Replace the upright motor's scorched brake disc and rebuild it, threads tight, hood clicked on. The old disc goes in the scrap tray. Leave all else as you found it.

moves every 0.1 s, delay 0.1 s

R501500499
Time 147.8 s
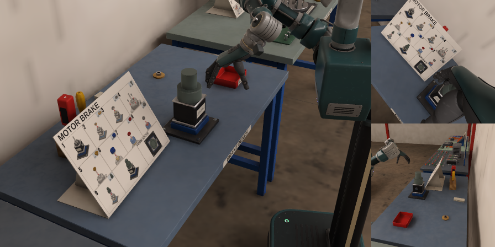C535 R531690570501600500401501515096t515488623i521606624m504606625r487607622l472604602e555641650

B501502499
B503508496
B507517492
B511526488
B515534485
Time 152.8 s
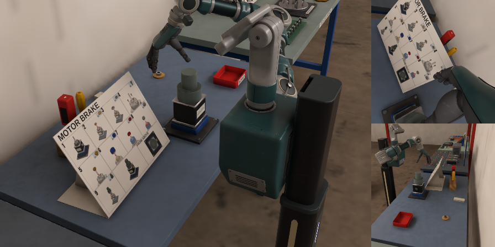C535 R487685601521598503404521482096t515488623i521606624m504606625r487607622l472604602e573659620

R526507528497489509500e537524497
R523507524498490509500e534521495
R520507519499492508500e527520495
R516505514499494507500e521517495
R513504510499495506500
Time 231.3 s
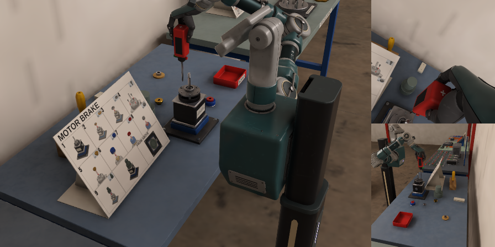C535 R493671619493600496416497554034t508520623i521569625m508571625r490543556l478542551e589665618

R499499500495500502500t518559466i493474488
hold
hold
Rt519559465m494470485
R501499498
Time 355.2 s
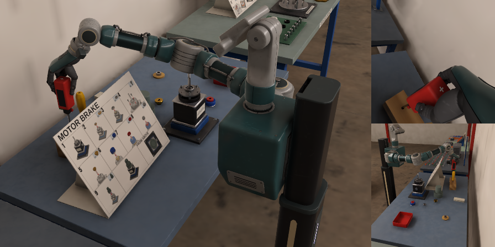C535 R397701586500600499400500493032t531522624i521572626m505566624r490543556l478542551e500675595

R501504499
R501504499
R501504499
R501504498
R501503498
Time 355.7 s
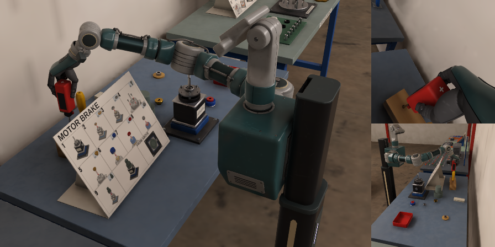C535 R397704586500600499400500494032t531522624i521572626m505566624r490543556l478542551e500677596

R501501498
hold
hold
R501508498
R501516499
R501525500
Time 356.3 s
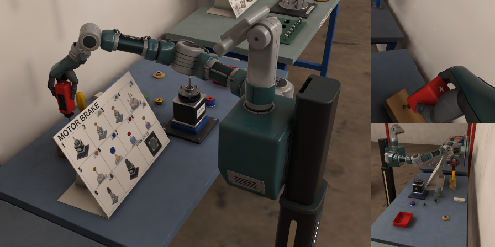C535 R397705585499600499400499494032t531522624i521572626m505566624r490543556l478542551e501678596

R499524500
R501517498
R502512498
R501509498
R501506499
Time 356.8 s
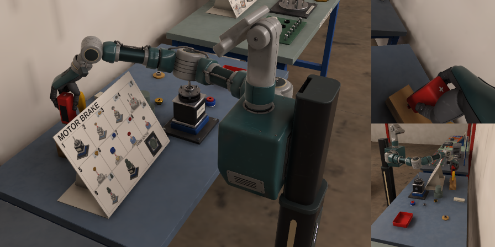C535 R397717586500600499400500493032t531522624i521572626m505566624r490543556l478542551e502684597

hold
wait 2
R501501499t497523495i500486497m500491497
Rt500501500i500499500m500499500
Rt500499500i500501500m500501500
Rt499499500i500502500m500502500
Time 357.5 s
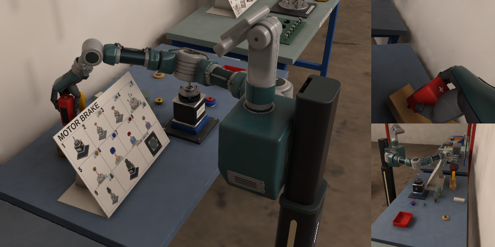C535 R397718586500600499400500494034t532520624i521572626m505566625r490543556l478542551e502685597

Rt499499500i500502500m500502500
R500500498t499498500i500502500m500503500
Rt493492500i501508500m500509500r500498503l501498502
Rt488489500i502513499m500514500r500499503l501498503
Rt488490500m501514500r500498506l501498506
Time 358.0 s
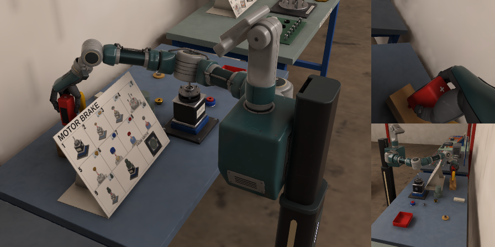C535 R397719586500600499400500494043t530516624i521577626m505571625r490543557l478541551e502685597

Rt491495500i502505499r500500504
Rt495499500i501499500r500499503l500499503
Rt497501500r500500502l500500502
Rt498501500r500500502l500500502
Rr500500502
R501494499r500500502
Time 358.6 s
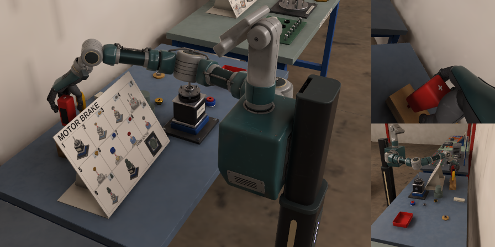C535 R397719586500600499400500493062t516508624i523586625m506585625r490541564l479539558e502685597

R501484498e499489499
R501470498r500499501
R501458498
R507453500
R518456503500499500500
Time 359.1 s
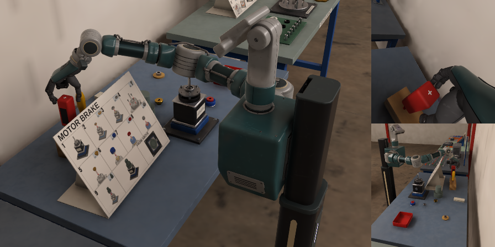C535 R397708586500600499400500494062t515508624i523585625m506585625r490540566l479539559e501679596

R532464508500498500500
R542474512500498500500
R548481514500497500500e535498530
R550485514500497500500e538499529
R550488513500497499500e541503526
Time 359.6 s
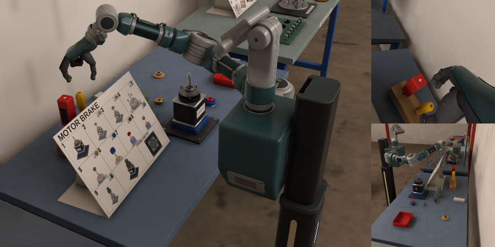C535 R413691591499600499400499491062t515508624i523585625m506585625r490540566l479539559e513673606

R551493513500497499500e539505523
R551496514500496499500e541508521
R552498515500496500500e543507519
R552500515500497499500e545506516
R552501515500497499500
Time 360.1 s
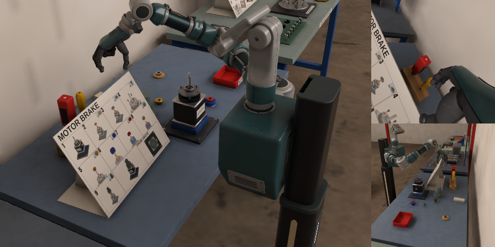C535 R440687599499600500401499485062t515508624i523585625m506585625r490540566l479539559e535676619

R551501514500497499500
R551503514500496499500
R550507514500497500500
R549511514500497500500
R549513514500497499500
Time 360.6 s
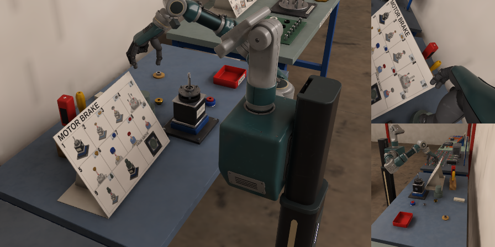C535 R467688607500600500402500479062t515508624i523585625m506585625r490540566l479539559e561680623

R549513514500497499500e555502494
R548513514500497499500
R546513513500497500500
R538511511500497500500
R528508507
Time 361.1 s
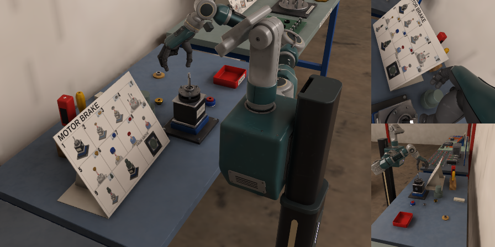C535 R492695615500600500403500474062t515508624i523585625m506585625r490540566l479539559e589681620

R516505504
R507502501
hold
hold
hold
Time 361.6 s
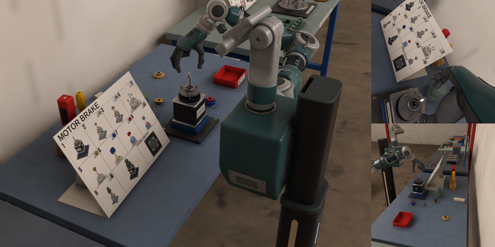C535 R501698617500600500404500472062t515508624i523585625m506585625r490540566l479539559e598680616

hold
R500505496t500507500i500494500m500495500
R500510493t500512500i500488500m500489500
R500514494t500512500i500488500m500488500
R501516497t500505500i500498500m500499500
R500517499t501518497i499492499m500493499r500500498l500500499
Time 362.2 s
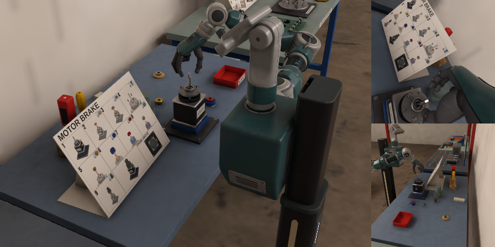C535 R501702616500600500404500472040t515519624i523574625m506574625r490540566l479539559e599680616

R500517499501500500500t500501500i500498500m500498500r500500501l500500501
R500516499t500507498i500495499m500494499r499500500l501500500
R501515498t499494502i501501501m500500501r500500501l500500501
R500512499t499496501
R500509499
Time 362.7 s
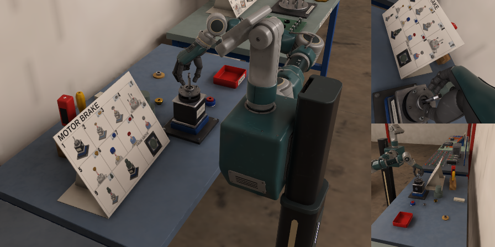C535 R501711616500600500404500472031t515525624i524571625m506571625r490540566l479539559e602680614

R500505499t500498500
hold
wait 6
R500500498
R500502498
R501504498
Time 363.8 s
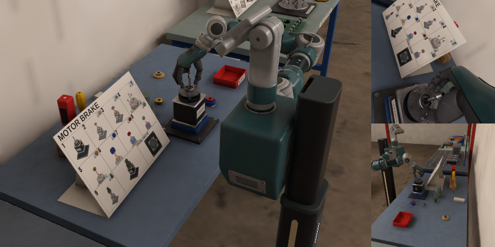C535 R501713616500600500404500472035t515522624i524572626m506572625r490540566l478539560e602680614

R501505498
R501505498
R500505498
R500505499
R500505499
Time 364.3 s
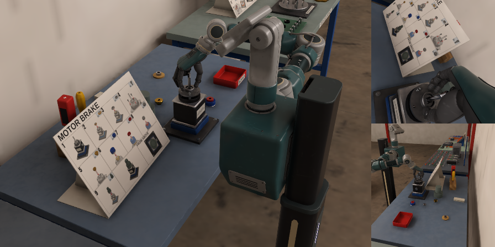C535 R501716616500600500404500472035t515522624i524572626m506572625r490540566l478539560e603680614

R500505499
R500505498
R500505498
R500499499i500502500
R500499499
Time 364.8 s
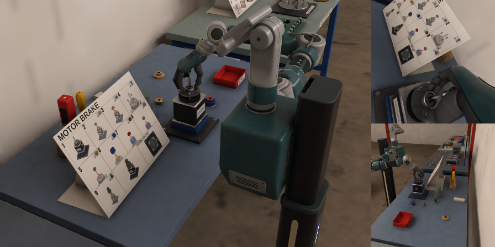C535 R501718616500600501404500473035t515521624i524571625m506572625r490540566l478539560e603680614

Ri500502500
Rt500501500
hold
hold
R500501498i500496500m500495500
R501502497t499500500
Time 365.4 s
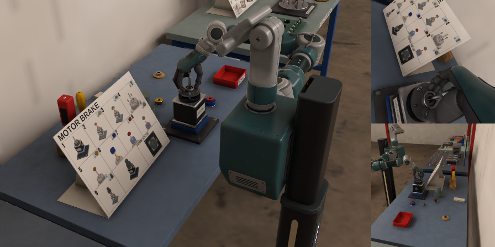C535 R501718616500600500404500472035t515521624i523571625m506572625r490540566l478539560e603680614

Rt500501500i500495500m500495500
Ri501500500m500499500
Rt502513498i500496499m500494498r500500499l501500499
Rt503525493i499490497m499489495r500500497l501500497
Rt504532490i498486496m499485494
Rr500500497l501500497
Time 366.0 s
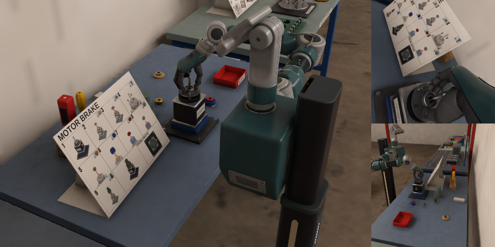C535 R501718616500600501404500472029t515523624i524566625m506568625r490540565l479539559e603680613

R500501499t503530490i498486496m500484494r500500497l501500497
R500497499
R500494499r500500497l500500498
R500490498t503527491i497488496m500485494r500500497l500500498
R501489498t502524493i498489497m500486495l500500498
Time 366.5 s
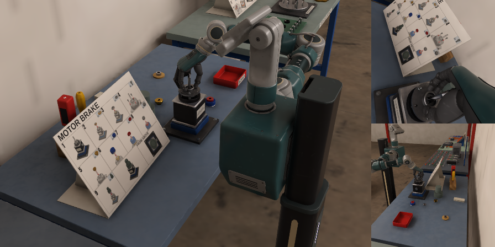C535 R501717616500600500404500472028t515524624i525566625m506568625r491540560l479539554e603680614

R501489498t502523493i498490497m500487495r499501498l500501498
R501490499t502521494m499488496
R500493499t502524493i498489497m499486495
Rt503528491i498487496m499485494r500501499l500501499
R500498498t503530489i498486495m500483493
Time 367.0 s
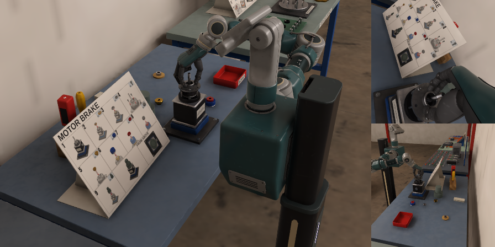C535 R501713616500600500404500472028t515524624i524566625m506568625r490541557l479540552e603680614

Rr500501499l500501499
Rt503530490r500502499
Rl500501500
R500497499t503528491i497487496m499484494
R500490499t502526492i497489497m499486494
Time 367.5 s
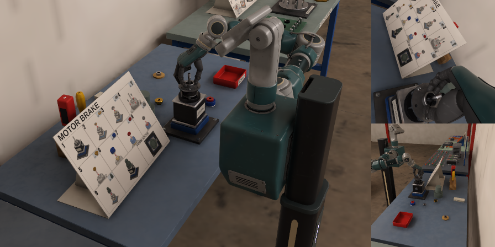C535 R501712616500600500404500472027t515524624i525565625m506568625r490543556l478542551e603680614

R500481498t502524493i498490497m500487495
R501475498t502522494i498490497
R501473498t502521494i499491497m500488495
R501473498t501520495m499489496
R501473499i499492498
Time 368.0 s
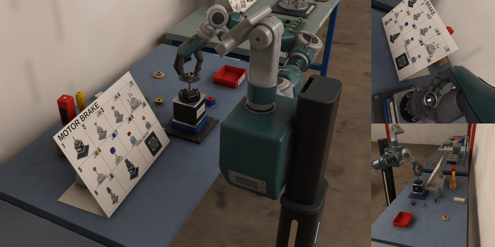C535 R501702616500600500404500472028t515524624i524566625m506568625r490543556l478542551e600680615

R505473501500501500500m500489496
R512476505500503500500t502520495
R526488513500506500500
R538505521500509500500
R540523522500510500500
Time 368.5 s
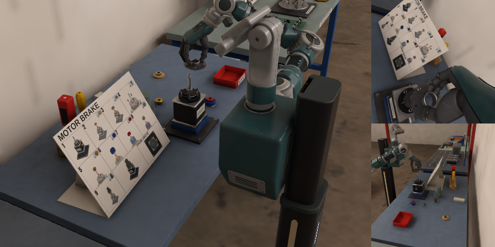C535 R511694621500600500402500480028t515523624i524566625m506568625r490543556l478542551e606679612

R536535519500510500500e544493470
R532541518500509500500t501519495i498492498m500490496
R531543518500508500500
R532544518500508499500
R532543517500508500500
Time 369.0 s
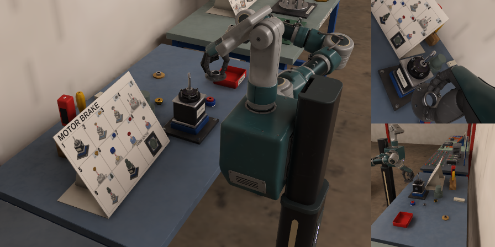C535 R527713631500600500400500495028t515524624i524566625m506568625r490543556l478542551e622675600

R532542518501508500500
R531542518501508500500
R531543518500509500500
R531543518500509500500
R527543515501507500500
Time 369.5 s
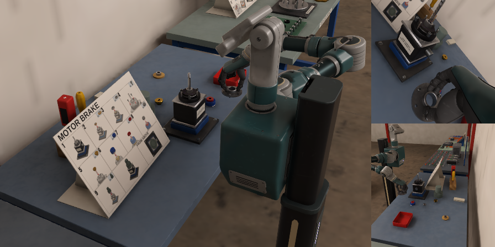C535 R544736640500600500401500510028t515524624i524566625m507568625r490543556l478542551e630673590

R521542512501505500500
R512535507500503500500
R504525502
R499512499
R499503499501500499500
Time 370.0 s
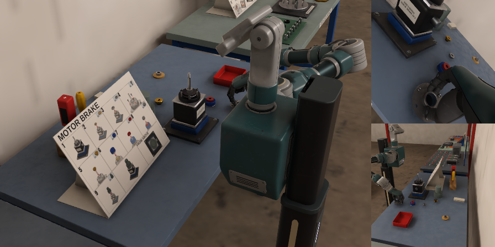C535 R552754645500600500401500517028t515524624i524566625m507568625r490543556l478542551e631675590

hold
hold
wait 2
R499499499
R498499499
hold
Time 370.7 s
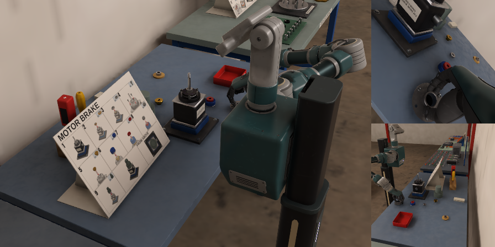C535 R552755645501600500401500517028t514524624i524566625m507568625r490543556l478542551e630675590

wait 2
R500500499
R500502499
R500503499
R500504499
R499504499
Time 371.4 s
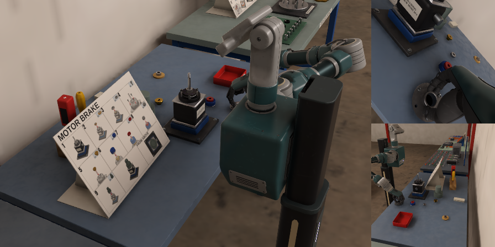C535 R552756645501600500401501517028t514524624i524566625m507568625r490543556l478542551e630675591

R499504499
R499504499
R500505499
R500499499
hold
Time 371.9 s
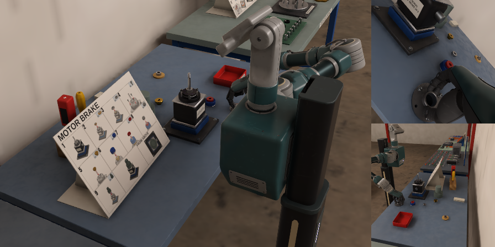C535 R552758645500600501401500517028t514524624i524566625m507568625r490543556l478542551e629676592

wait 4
Rt501510498i499496499m500494498
Rt500501500i500499500m500499500
Rt500499500i500501500m500501500
Rt500499500i500502500m500502500
Rt500499500i500502500m500502500
Rt500498500i500503500m500502500
Rt500498500m500502500
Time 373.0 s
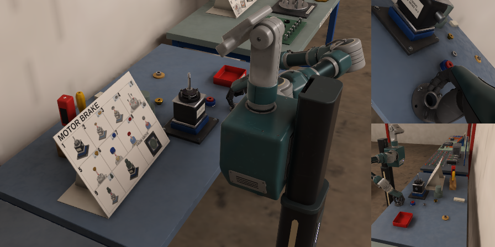C535 R552758645501600500401501517034t514521624i524569625m507571626r490543556l478542551e630676591

Ri500503500r500499501l500499501
Rt501500500r500497503l500500503
Rt501501500i500502500r500498506l500499504
R500495499l501497504
R500484499r500500503l501498505
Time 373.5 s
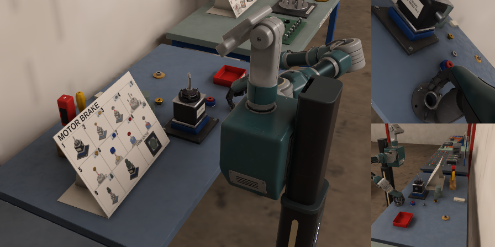C535 R552757645501600500401501517037t515520624i524572625m507573626r490540560l478541554e630676591

R497472497r500500502
R490461493500499500500r500500502
R482455489500498500500r500500502l500500502
R474456484500497500500r500500502
R469458481500497500500r500500502
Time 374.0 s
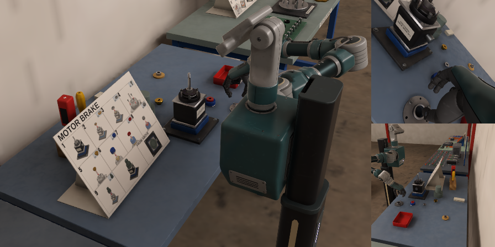C535 R547740642500600501401500515037t515520624i524573625m507573626r490540564l478539559e631672589

R467460480500496500500
R467459480500496500500
R467460480499496500500
R467459480499497500500
R467459480500496500500e482510521
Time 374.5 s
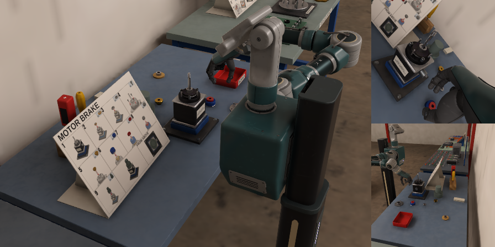C535 R529718632500600500400500509037t515520624i524573625m507573626r490540566l478539560e627671594

R467460480500496500500
R466460480500496500500
R464466479500496500500
R462476477500496500500
R464488478500496500500
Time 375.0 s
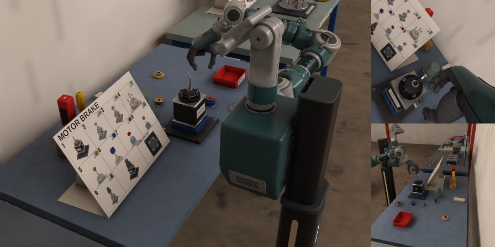C535 R511699622501600501400501502037t515520624i524573625m507573626r490540566l478539560e613676607

R472498483500497500500
R483502489
R493502494500499501500
R499500497
hold
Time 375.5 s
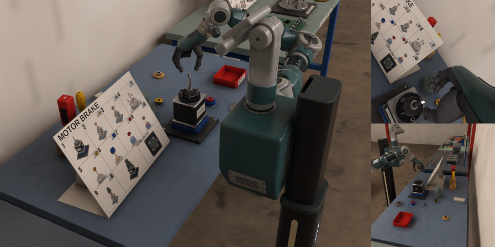C535 R500698617500600500400500498037t515521624i524573625m507573626r490540566l478539560e600680615

hold
hold
hold
R501500498
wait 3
R500508499t500502500i500499500m500498500
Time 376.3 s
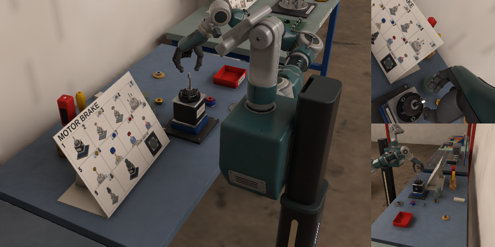C535 R501698616500600500400500498037t515521624i524573625m507573626r490540566l478539560e601680615

R500517500t501508499i499496500m500495499r500500499l501500499
R500524500t500503500i500498500m500498500r500500501
R500527500t499500500l501500500
R500528499t499497500m500502500r500500501
R501527499t500498500
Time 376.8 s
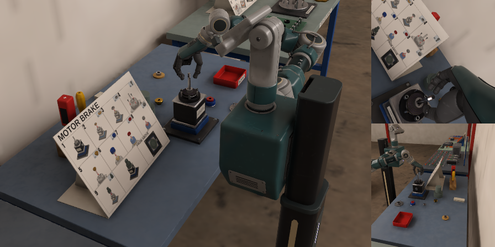C535 R501708617500600500400500497030t515525624i524570625m507570626r490540566l479539559e604679613

R501522499
R500516499
R500508498
hold
hold
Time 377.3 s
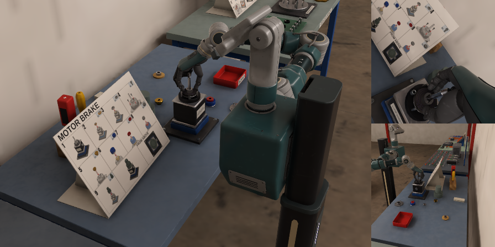C535 R501718617500600500400500497033t515523624i524571625m507571625r490540566l479539560e606678612

hold
R500500499
R500502499
R500504499
R500504499
R500504498
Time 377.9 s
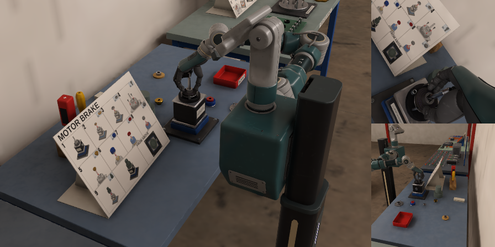C535 R501719617500600500400500497033t515523624i524571625m507571625r490540566l479539560e606678612

R500499499
hold
R500499499
hold
hold
